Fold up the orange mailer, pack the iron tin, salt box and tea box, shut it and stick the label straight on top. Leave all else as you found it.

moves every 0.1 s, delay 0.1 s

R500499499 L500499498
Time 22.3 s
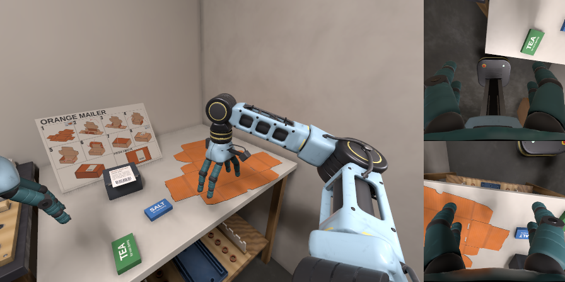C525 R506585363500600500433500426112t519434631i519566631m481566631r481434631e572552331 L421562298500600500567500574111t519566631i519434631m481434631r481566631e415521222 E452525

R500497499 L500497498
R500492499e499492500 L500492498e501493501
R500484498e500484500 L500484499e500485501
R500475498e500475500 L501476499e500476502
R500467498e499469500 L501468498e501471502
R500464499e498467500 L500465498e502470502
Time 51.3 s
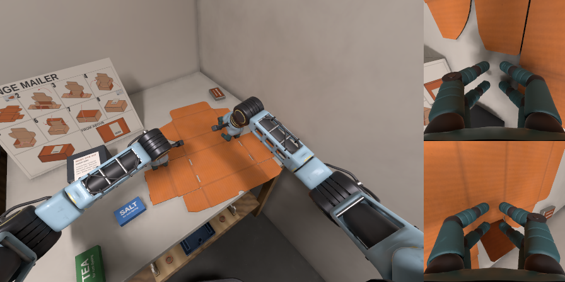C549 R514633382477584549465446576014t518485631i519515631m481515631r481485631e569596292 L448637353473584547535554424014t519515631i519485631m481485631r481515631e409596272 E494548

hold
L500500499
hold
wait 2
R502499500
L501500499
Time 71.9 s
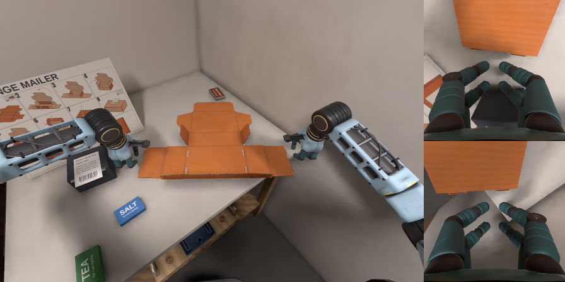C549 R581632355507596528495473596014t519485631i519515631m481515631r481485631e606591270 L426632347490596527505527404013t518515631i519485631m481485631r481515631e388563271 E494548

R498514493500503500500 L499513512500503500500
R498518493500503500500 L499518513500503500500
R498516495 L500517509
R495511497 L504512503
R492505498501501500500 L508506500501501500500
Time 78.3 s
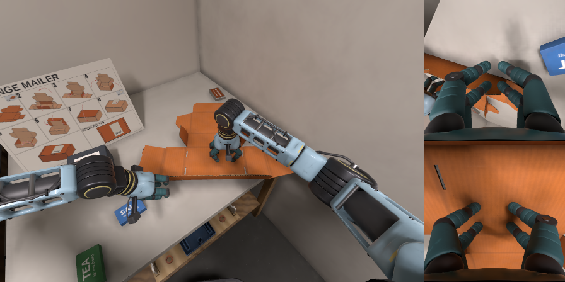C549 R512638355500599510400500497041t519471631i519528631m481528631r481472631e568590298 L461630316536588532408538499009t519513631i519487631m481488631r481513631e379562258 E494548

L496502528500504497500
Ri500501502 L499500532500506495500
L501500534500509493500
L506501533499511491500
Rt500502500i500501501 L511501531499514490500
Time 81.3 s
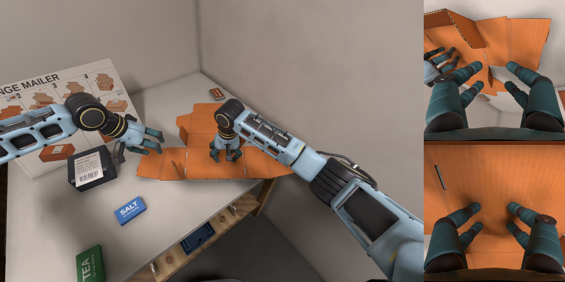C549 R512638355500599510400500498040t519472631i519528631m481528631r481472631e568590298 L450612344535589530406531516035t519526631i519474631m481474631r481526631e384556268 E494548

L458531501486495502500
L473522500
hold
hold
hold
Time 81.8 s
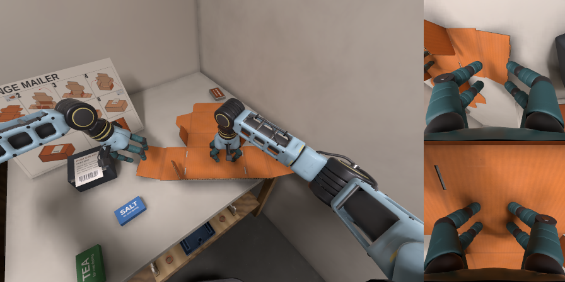C549 R512638355500599510400500498040t519472631i519528631m481528631r481472631e568589298 L437621344531593519405531505035t519526631i519474631m481474631r481526631e384557267 E494548

hold
L500514501496500500500
L500527501493500500500
L500539501490500500500
L501541501490500500500
L504531501
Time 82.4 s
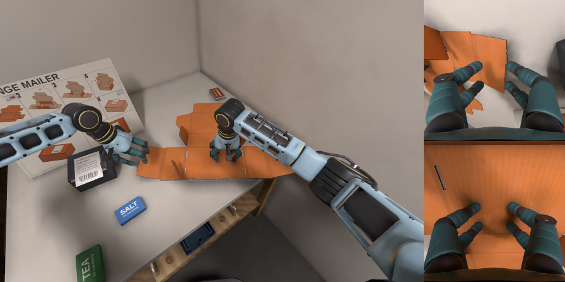C549 R512638355500599510400500498040t519472631i519528631m481528631r481472631e568589298 L437628344531594513405531503035t519526631i519474631m481474631r481526631e386559270 E494548

L508517500496499501500
Rt500502499i500502500 L514506500
L518500500
L520492501502500500500
Ri500502501 L520484501504500500500t500499500i500501500m500501500r500499500e502492504
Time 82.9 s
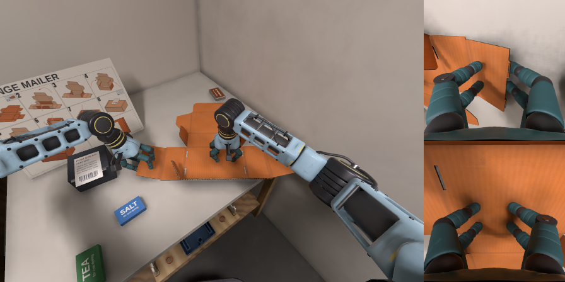C549 R512638355500599510400500498041t519471631i519528631m481528631r481472631e568590298 L440636344531595507405531501035t519526631i519474631m481474631r481526631e390563274 E494548

L519475502506500500500e499488501
Rt500503501 L520468503508500500500m500502500e498486500
Ri500502502 L523462504511500500500t500493498i500509498m500510497r500490498e497485499
L527458505514500500500t500488496i500517495m500518494r500482495
L532457505516500500500t500483494i500525490m500525490r500474490
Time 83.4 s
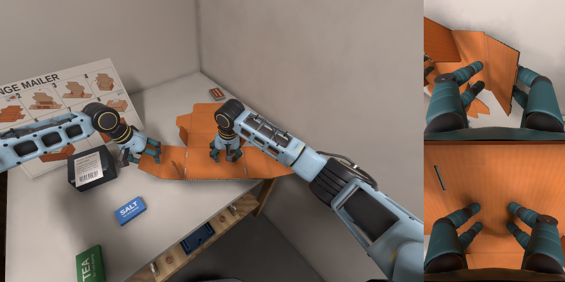C549 R512638355500599510400500498041t518472631i519529631m481528631r481472631e568590298 L448626345530594515405530503030t519523631i519477631m481477631r481524631e389559274 E494548

R501508499 L537458505516501500500t500491497i500516494m500515494r500483493
L543462504514501500500t500508504i500489505m500488505r500509504
L546467504511501500500i500485506m500482507r500513505
L550475503i500485505r500514505
L554482502i500494502m500494502r500508503e529491526
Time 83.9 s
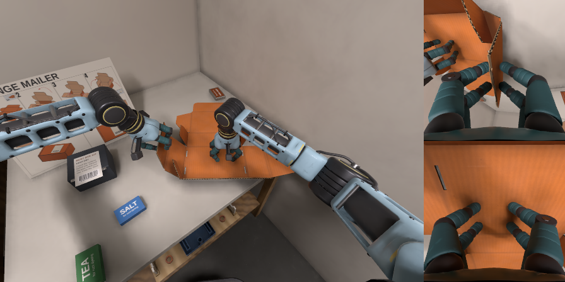C549 R512637355500599510400500498040t518472631i519529631m481528631r481472631e568589298 L462610347530589533405528509017t519518631i519484630m481485630r481518630e391553276 E494548

Rt501502500 L556491501i500499500m500499500r500501500e532494527
L556498501t500499499i500501500m500501500r500497499e536496527
L550503500t500498499r500496499e533501523
L540506500r500497499e527502517
Rt500502500i500501501 L516502499501500499500e510500506
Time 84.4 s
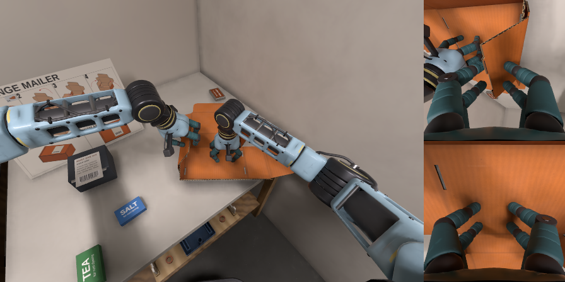C549 R512638355500599510400500498040t519472631i519529631m481528631r481472631e568590298 L483607348530589536405528510026t519522631i519479631m481479631r481522632e403552286 E494548

L491498500t500498500
L467493500
L452491500
L443494499
R501506499t500498501i500504501m500503500r500497500 L440497499t500501500i500499500m500499500r500501500
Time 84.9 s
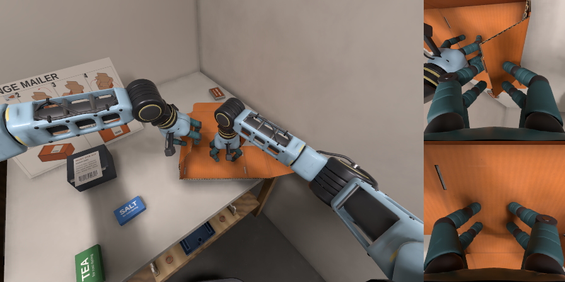C549 R512637355500599510400500498040t519472631i519529631m481528631r481472631e568589298 L480605348531588536405529511024t519520631i519479631m481480631r481520631e400550285 E494548

R501496499 L440496498499500500500
R501485499t500506501i500495501m500494500r500507500e501499499 L443490498498500500500t500501500e472497471
R501480498502501500500t500512500i500488500m500488500r500512500e504492503 L453482498t500501500
R501479498503500500500t500514499i500486499m500488500r500512500 L466476497498500501500t500506500i500495500m500495500r500505500
R501482497505500500500t500507499i500487499m500488500r500512500 L483481498498499502500t500517500i500483500m500483500r500517500
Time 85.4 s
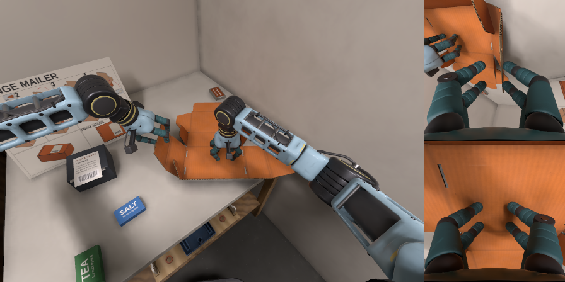C549 R512634354500599511400500498031t519478632i519525632m481525631r481476631e569589297 L458602347531588535405529510026t519521631i519478631m481479631r481521631e388550272 E494548

R500483497506500500500t500505500i500494500m500495500r500506500 L497490500t500526500i500474500m500474500r500526500
R500482498507500501500t500503500i500496500m500495500r500505500 L507497502499499503500
R500482498507500500500t500510496i500486494m500486494r500514494 L512500502500499503500
R500482498507500500500t500501499i500498499m500498499r500502499 L515501501500499504500m500494499
R499481497507500500500t500498501i500501501m500501501r500498501 L517501501501498504500
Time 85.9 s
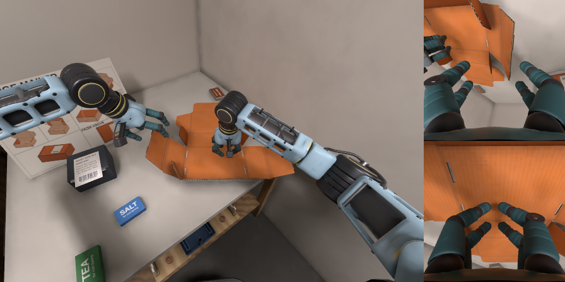C549 R512628354500598518400500498005t519489630i519511630m481511630r481489630e572587297 L455598347528590534404527509077t519547631i519454632m481454632r481546631e388549272 E494548

R500481497507500501500t500496502 L519502502500498505500
R501481496507500501500 L520502503501498505500r500501500
R503482495507500501500 L520502503500498505500
R505482491507500502500i500501500 L520501502501498505500
R514482480506501505500 L520501502501498505500
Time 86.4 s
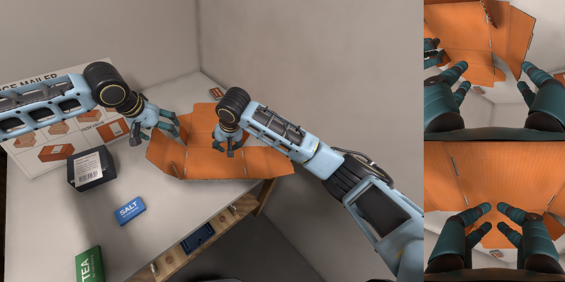C549 R512620353499596528400499498008t519488631i519512631m481512631r481488631e575586297 L461599349522591535402521507080t519548631i519452631m481451631r481548631e393547277 E494548

R523484468505501508500 L520501502501498505500
R534489456502500511500 L520502502500498505500
R541495448499500513500 L521502502500498505500
R545500444497500515500 L521502503500498505500
R546503442496500515500 L520502503501498505500e523493514
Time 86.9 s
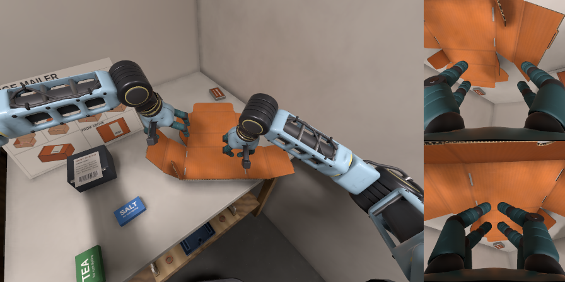C549 R521615341489593534401488498008t519488631i519512631m481512631r481488631e591589288 L469600350515592536401514504080t519548631i519452631m481451631r481548631e400546283 E494548

R546503442495500515500 L520503502501498505500e523493513
R545503442495499514500 L519503502501498504500e522495512
R540502447495499513500 L518504502500499504500
R532501455496499511500 L519505503500498504500
R519500470 L522510503499498505500
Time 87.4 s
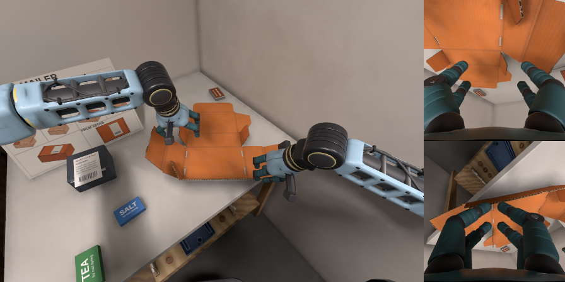C549 R538616319470591530405468500009t519487631i519512631m481512631r481487631e618576262 L476601352508593536400508501080t519548631i519452631m481451631r481548631e409544289 E494548

R509500484 L525515504499498505500
L525522503498498505500
L524528502497499504500
L520532500496499502500
L516533499496500501500
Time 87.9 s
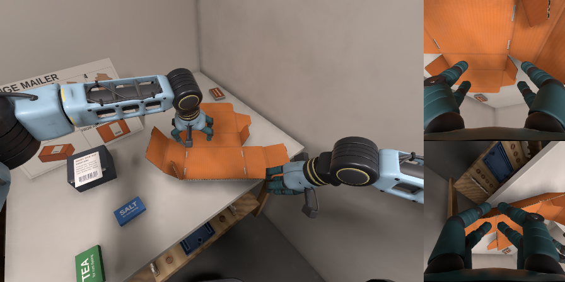C549 R543616312464589528407463500009t519487631i519512631m481512631r481487631e625556254 L486608353500594534400501499080t519548631i519452631m481451631r481548631e421547294 E494548

L512535499495500500500
L510537499494500500500
L507542500491500500500
L505545499488500499500e525525503
L502544499487500499500
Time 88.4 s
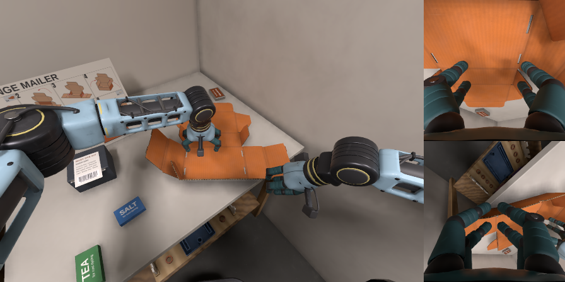C549 R543616312464589527407463500009t519487631i519512631m481512631r481487631e625556254 L491622353499597526400499498080t519548631i519452631m481451631r481548631e430555296 E494548

L501538499488500499500
L500528499492500499500
L499520499
L499514499
L499512499
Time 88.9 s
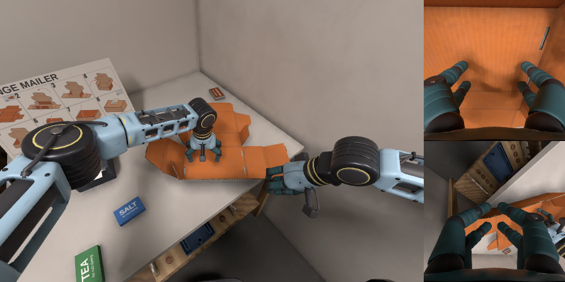C549 R543616312464589527407463500009t519487631i519512631m481512631r481487631e625556254 L492637353500599511400500498080t519548631i519452631m481451631r481548631e437563296 E494548

L499508499500500500500
hold
Li500499500
hold
hold
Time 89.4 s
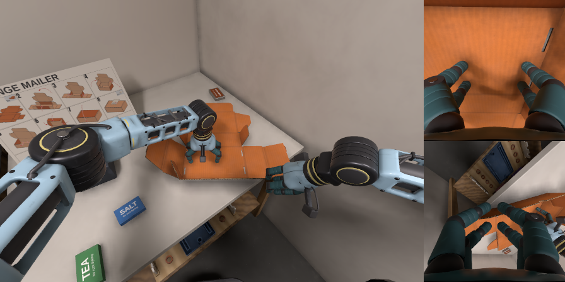C549 R543616312464589527407463500009t519487631i519512631m481512631r481487631e624557254 L492638354500599510400500498080t519549631i519452631m481451631r481548631e439564297 E494548

hold
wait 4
R502514501503500500500 Li500498501
R504528501506500500500
R505540501 Lt500500501
R505541502501501500500
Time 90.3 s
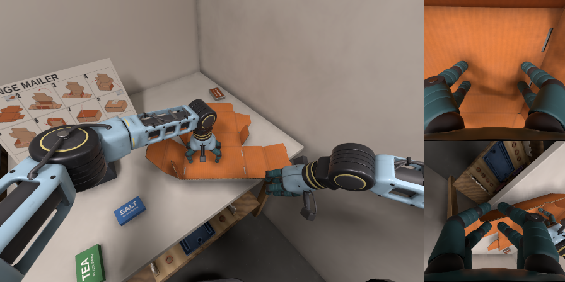C549 R544621313464588531407463499009t519487631i519512631m481512631r481487631e625556254 L492638354500600510400500498080t519549631i519452631m481451631r481548631e439564297 E494548

R504530507 Li500498500
R504517514499500500500 L499508499
R504507522499498502500
R503502529500496503500
R501501534500494505500 Li500497500
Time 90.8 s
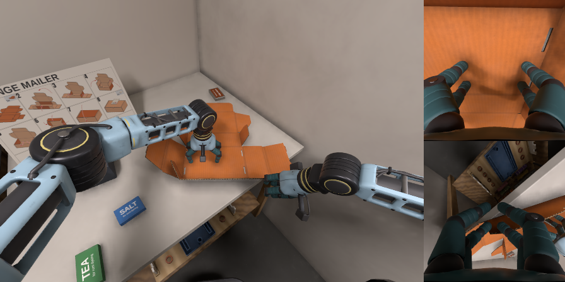C549 R546631318463588530408462498009t519487631i519512631m481512631r481487631e624564254 L492638354500600510400500498080t519549631i519452631m481451631r481548631e439564297 E494548

R498500536500492507500
R494501535499490508500
R489501534499489510500
R484501530499484510500
R480502527498480510500
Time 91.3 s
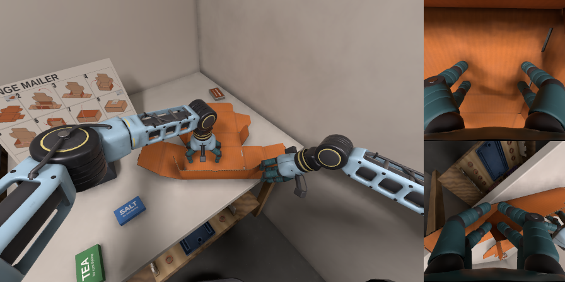C549 R544631331451584523413452488009t519487631i519512631m481512631r481487631e619576259 L492638354500600510400500498080t519549631i519452631m481451631r481548631e439564297 E494548

R478503521498475509500m500501500
R476504515498473507500 Li500496500
R474504508499470505500
R473504504500470503500m500503501
R475504501500475501500 Lt500499500
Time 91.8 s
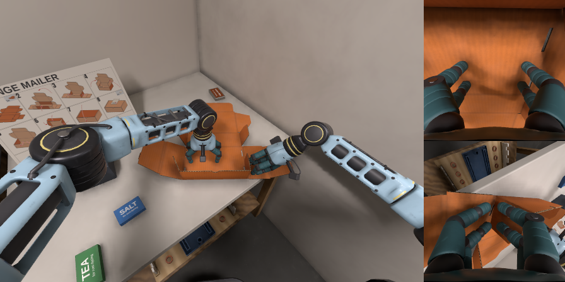C549 R535632337437578501428443461009t519487631i519512631m481511630r481487631e608588269 L492638354500600510400500498080t519549631i519452631m481451631r481548631e439564297 E494548

R479503500500482500500
R485502499500490499500m500503501
R491498500501495499500i500504502
R496482502506499499500i500506502m500501500
R499464506512500500500i500507503m500499500
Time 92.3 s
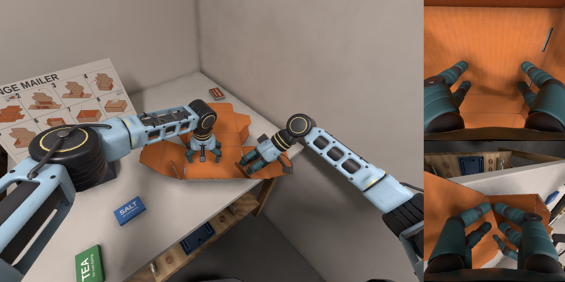C549 R529633337438578488438443446004t519487631i519508629m481513631r481487631e600592277 L492638354500600510400500498080t519549631i519452631m481451631r481548631e439564297 E494548

R502450508517501500500i500507503
R504446509517501500500t500494500i500511501m500506500r500494500 Li500496501
R509457507513505499500t500487500i500513500m500516500r500487500
R514472505507511497500i500513499m500513500
R522484505503518494500m500507500 Lt500500501
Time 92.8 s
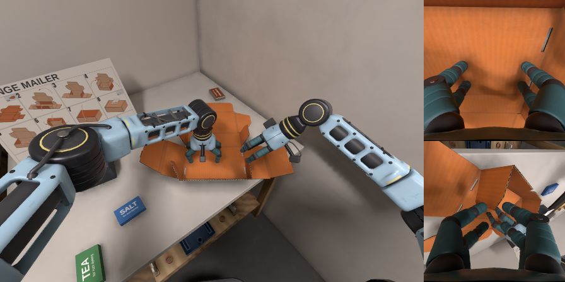C549 R531615341439579505436455438027t519479631i519522632m481521631r481480631e606587276 L492638354500600510400500498080t519548631i519451631m481451631r481548631e439564297 E494548

R529488505501523493500i500502500 Li500496500
R533489505500527492500
R535490505500528491500
R538492506498529491500i500499500e517477487
R543498506496528490500
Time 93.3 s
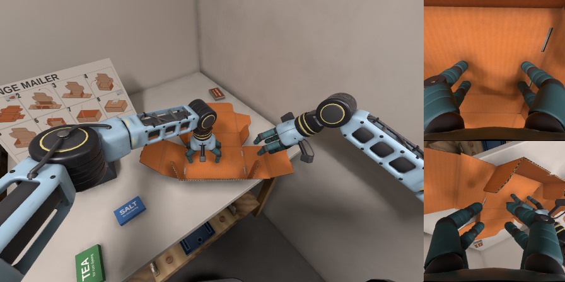C549 R543611343453585524415463462035t519475631i519526631m481525631r481475631e613580270 L492638354500600510400500498080t519549631i519452632m481451631r481548631e439564297 E494548

R550510506492523491500 Lt500501500i500495499
R554523505488517493500
R550531504486510495500
R541531502487505497500
R527522501491502498500
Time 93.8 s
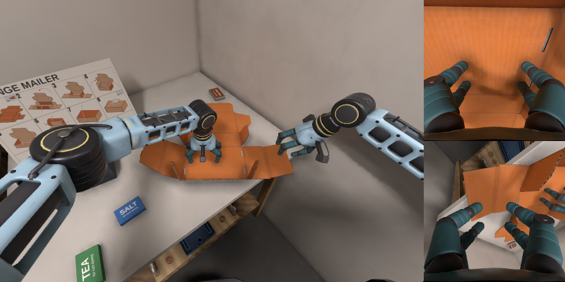C549 R563617345468592523405469491035t519475631i519526631m481525631r481475631e617574266 L492638354500600510400500498080t519549631i519452631m481451631r481548631e439564297 E494548

hold
hold
R500501499499500500500
hold
hold
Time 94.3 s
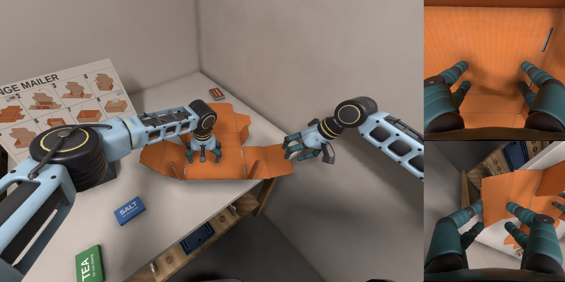C549 R568621345469593518405470493035t519475631i519526631m481525631r481475631e617574266 L492638354500600510400500498080t519549631i519452631m481451631r481548631e439564297 E494548

R499500500 Li500494500
R499507501498500500500
R500521501495500500500
R501533501492499500500
R501541501490499499500
R498536501491499499500
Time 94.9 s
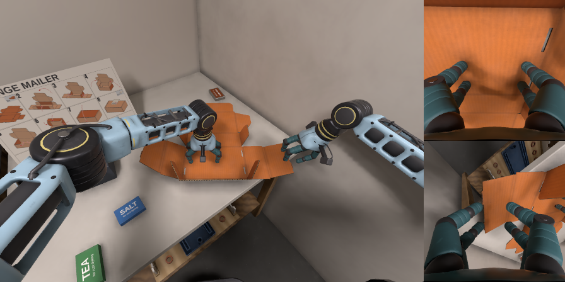C549 R568626345468594514405469495035t519475631i519526631m481525631r481475631e616577268 L492638354500600510400500498081t519549631i519451631m481451631r481548631e439564297 E494548

R494524500
R488511500
R484503499 Li500495500
R481496500501500500500
R480488500503500500500
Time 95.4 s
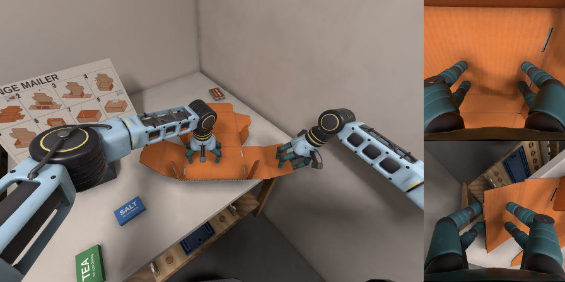C549 R566636345469595506405469496035t519475631i519526631m481525631r481475631e611582271 L492638354500600510400500498081t519549631i519451631m481451631r481548631e439564297 E494548

R480479501505500500500r500501500
R481471502507500500500
R479465503510500500500t500503499i500494498m500494498r500506498
R475459504513500501500t500510497i500484495m500485495r500516495
R470457504515500501500t500516495i500476491m500476491r500525491
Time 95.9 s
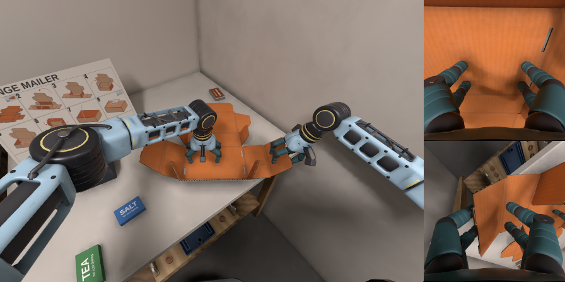C549 R558628346469594513405470494033t519475631i519525631m481524631r481475631e611581272 L492638354500600510400500498081t519549631i519451631m481451631r481548631e439564297 E494548

R465457504516500501500t500520492i500470485m500470485r500531485
R460460504515500500500t500508497i500487494m500486494r500516493
R455465504513500500500t500488505i500516506m500518507r500487505
R451471503509499500500t500485507i500519508m500521508r500486506 Li500496500
R448478501i500519507m500520507r500485505
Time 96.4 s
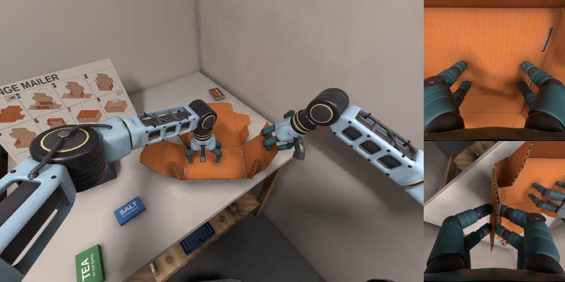C549 R545612348469590531405471489003t519489627i519508626m481507626r481489628e610581275 L492638354500600510400500498082t519549631i519450631m481451631r481548631e439564297 E494548

R445486499t500497502i500506502m500506502r500491503 Li500497500
R443494499501500501500i500499500m500499500r500499500
R446500499i500496499r500504499
R453505499t500502499 Li500498500
R471504499t500502499
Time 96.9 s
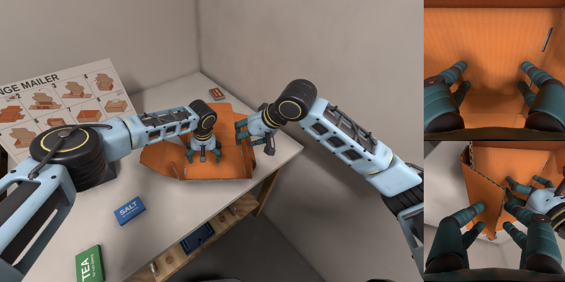C549 R524606348469588535405472487028t519478632i519522632m481522632r481476632e598585286 L492638354500600510400500498082t519549631i519450631m481451631r481548631e439564297 E494548

R495500499t500503499r500502499
R521495500
R541492500 Li500499501
R553493501i500501500r500499500
R558496501r500499500
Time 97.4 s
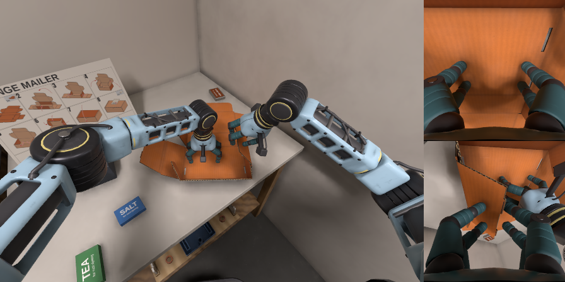C549 R523606348468588535405471487024t519480631i519521631m481521632r481480631e597585286 L492638354500600510400500498082t519549631i519450631m481451631r481548631e439564297 E494548

R559496501t500499500
R558493501 Li500499500
R552486500499500499500t500499500 Li500499500
R541479500497500499500t500499500 Li500499500
R524479503499501498500t500501500i500498500m500499500r500501500 Li500500501
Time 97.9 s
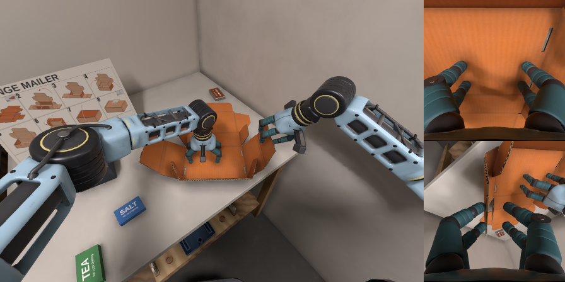C549 R546603348468588535405471487026t519479631i519521631m481521632r481479631e611578275 L492638354500600510400500498082t519549631i519450631m481451631r481548631e439564297 E494548

R505486509504502497500 Lt500499500i500500501
R490496517509505495500 Li500501500
R480503524514507493500r500501500
R474506529518508492500 Li500501500
R471506531520509491500
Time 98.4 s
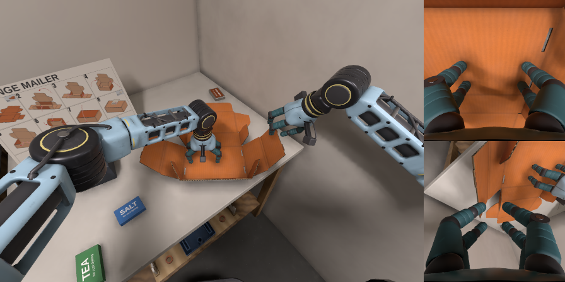C549 R550599353474587541404476489023t519480631i519520631m481520632r481480631e611577276 L492638354500600510400500498082t519549631i519450631m481451631r481548631e439564297 E494548

R469508534521509491500
R468512539521509491500
R470519544518507492500 Li500502501
R476527548514506494500
R482532547509503496500
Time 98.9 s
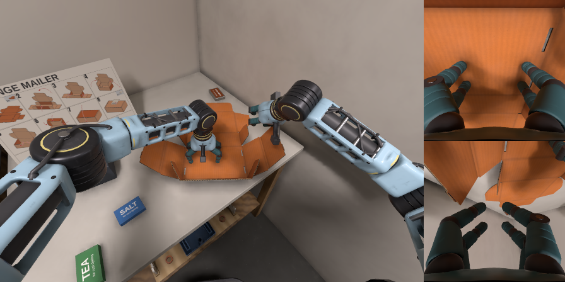C549 R539603368489576564401489496023t519480631i519519631m481520632r481480631e600584285 L492638354500600510400500498082t518549631i519450631m481451631r481548631e439564297 E494548

R488532542 Lt501499501
R493525531
R496515518502500500500 Li500503501
hold
L498507499501500500500t500499501
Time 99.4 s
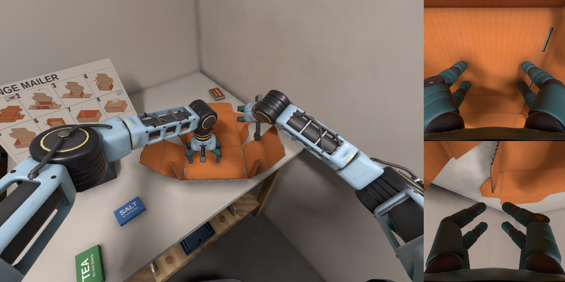C549 R535613383494571570400493498023t519480631i519519631m481520632r481480631e590588290 L492638354500600510400500498082t519549631i519450631m481451631r481548631e439564296 E494548

hold
R499501500
R499503501 Li500504501
R498513503 L498508499t500499501
R497524506 L498509499
